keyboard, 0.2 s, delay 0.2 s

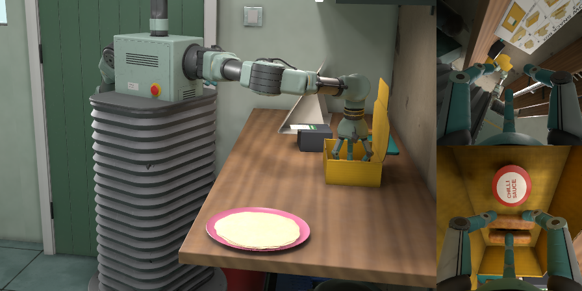R 419 522 1642, 5 99 9, -78 -2 63, 50, tips 0 -33 146, 29 17 146, -29 16 146. L -30 412 2294, 86 14 -48, 50 -35 79, 58, tips 0 37 146, 32 -19 146, -32 -19 147. Base. Camera 558, 0 28 96, 100 -2 0

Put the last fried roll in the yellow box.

R> d1 r24 w30 q3 l1 z14 thumb 0 -3 0 index 3 2 0 middle -3 2 0
